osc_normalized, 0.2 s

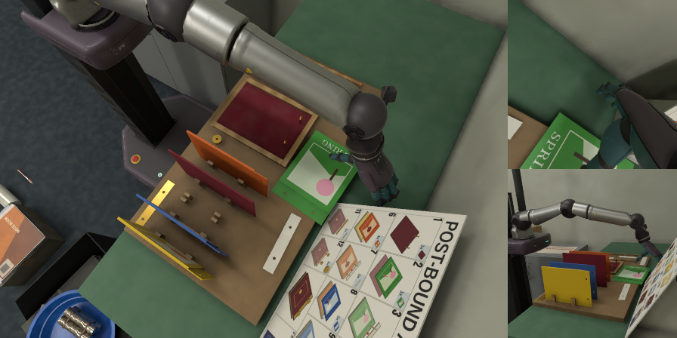R 810 14 54, -24 1 -97, 97 -4 -24, 96, tips 10 -25 116, 26 125 111, 2 126 112, -19 118 112, -35 116 93. Base. Camera 741 -293 702, -21 27 -94, 84 53 -4

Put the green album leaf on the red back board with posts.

[0.000, 0.000, 0.000, 0.000, 0.000, 0.000, -1.00, -0.013, 0.009, 0.006, 0.000, -0.009, 0.006, 0.000, -0.006, 0.006, 0.000, -0.016, 0.005, 0.003, -0.010, 0.007, 0.000, 0.000, 0.000]
